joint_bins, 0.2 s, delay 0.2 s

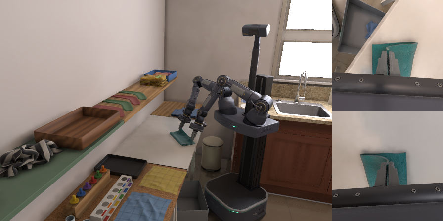R joints -93 -67 -127 122 -135 49 -22, 364 -402 790, 37 -13 -92, -90 19 -38, 3. L joints -67 87 -19 85 -33 20 -8, 392 -180 789, 39 3 -92, 90 -19 38, 3. Torso joints 593. Base. Camera 1532 1277 1670, -49 -81 -33, -86 51 1

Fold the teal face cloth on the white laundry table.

128 127 127 128 126 128 128 0 127 129 127 129 128 125 130 0 128 128 128 128
